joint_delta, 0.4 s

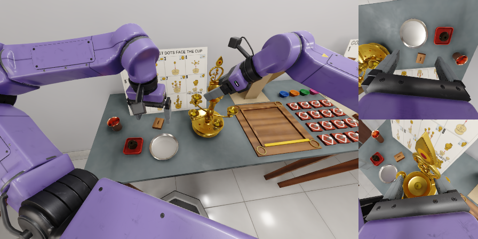R joints 118 37 84 98 105 69 -35, 502 14 217, 16 63 -76, 97 -24 0, 75. L joints 148 57 66 127 90 115 -145, 343 187 181, 0 0 -100, -16 99 0, 94. Torso joints 609. Base. Head 18 52. Camera 123 23 498, 59 19 -79, 31 -95 0

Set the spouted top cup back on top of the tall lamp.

R498503499505499496503490 L500500500501500500500501 B500500500 E501499
